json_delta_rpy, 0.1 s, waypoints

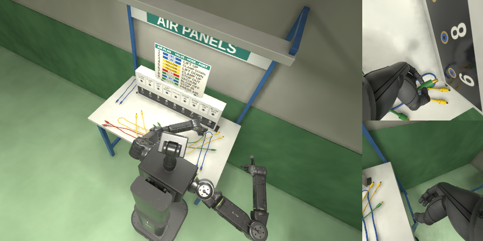R 397 -374 1053, 9 61 -78, 64 -64 -42, 24, tips 13 21 105, 18 57 105, 3 58 105, -10 58 102, -23 60 92. L 630 -31 870, 53 -77 -37, 2 -42 91, 3, tips 14 -28 91, 15 -49 93, 5 -38 53, -9 -35 47, -18 -35 43. Base. Camera -294 -162 2212, 54 22 -81, 50 -86 10

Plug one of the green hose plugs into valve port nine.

{"right": {"position": {"x": -0.2, "y": 0.8, "z": 0.0}, "rotation": {"roll": 0.0, "pitch": -0.1, "yaw": 0.7}, "thumb": {"thumb_x": 0.0, "thumb_y": -0.3, "thumb_z": 0.1}, "index": {"index_x": 0.0, "index_y": -0.1, "index_z": -0.8}, "middle": {"middle_x": 0.0, "middle_y": 0.1, "middle_z": 0.0}, "little": {"little_x": 0.1, "little_y": -0.1, "little_z": 0.0}}, "left": {"position": {"x": 23.6, "y": 0.5, "z": -2.0}, "rotation": {"roll": 0.1, "pitch": -0.2, "yaw": 0.1}, "grip": 0.00, "thumb": {"thumb_x": 3.7, "thumb_y": -22.9, "thumb_z": -15.5}, "index": {"index_x": 4.9, "index_y": 22.4, "index_z": -18.3}, "middle": {"middle_x": 0.0, "middle_y": 0.0, "middle_z": -0.1}, "ring": {"ring_x": -0.2, "ring_y": -0.1, "ring_z": -0.3}, "little": {"little_x": 0.7, "little_y": 0.9, "little_z": 0.6}}}
